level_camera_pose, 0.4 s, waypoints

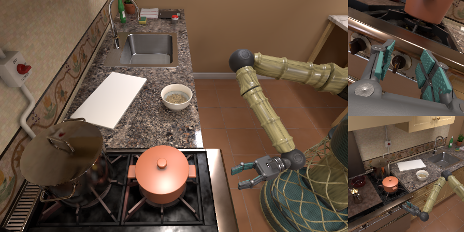R 269 733 361, -95 21 -25, -25 0 97, 52. Base. Camera 1638, 1 72 69, 100 -1 0
R567683340405521475475500597052 B500500500

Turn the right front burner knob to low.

R566699333403501474474500597052
